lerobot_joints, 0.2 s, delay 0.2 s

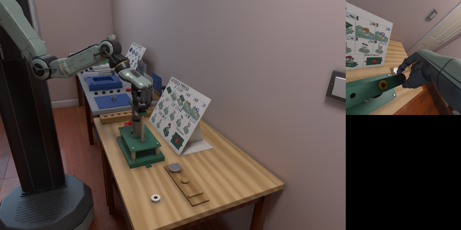R joints -51 27 87 -5 -76 4, 504 525 1012, 4 -2 -100, 70 72 2, 0, tips 2 43 149, 37 70 150, 8 54 83, -14 51 74. Torso joints 765. Base. Camera 1431 277 1397, -84 36 -40, 38 93 3
{"j1.pos": -51.2, "j2.pos": 27.3, "j3.pos": 86.9, "j4.pos": -5.4, "j5.pos": -76.4, "j6.pos": 4.2, "grip.pos": 0, "thumb_x.pos": 1.9, "thumb_y.pos": 43.0, "thumb_z.pos": 148.6, "index_x.pos": 37.2, "index_y.pos": 70.4, "index_z.pos": 150.1, "middle_x.pos": 8.4, "middle_y.pos": 54.3, "middle_z.pos": 83.4, "ring_x.pos": -14.2, "ring_y.pos": 50.9, "ring_z.pos": 74.4, "t1.pos": 764.9, "forward.pos": 0.0, "left.pos": 0.0, "turn_left.pos": 0.0}

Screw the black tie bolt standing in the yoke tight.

{"j1.pos": -51.2, "j2.pos": 27.2, "j3.pos": 87.0, "j4.pos": -5.4, "j5.pos": -76.4, "j6.pos": 4.2, "grip.pos": 0, "thumb_x.pos": 17.4, "thumb_y.pos": 49.2, "thumb_z.pos": 146.7, "index_x.pos": 29.2, "index_y.pos": 60.9, "index_z.pos": 146.0, "middle_x.pos": 8.3, "middle_y.pos": 54.2, "middle_z.pos": 83.5, "ring_x.pos": -14.2, "ring_y.pos": 50.9, "ring_z.pos": 74.0, "t1.pos": 764.9, "forward.pos": 0.0, "left.pos": 0.0, "turn_left.pos": 0.0}
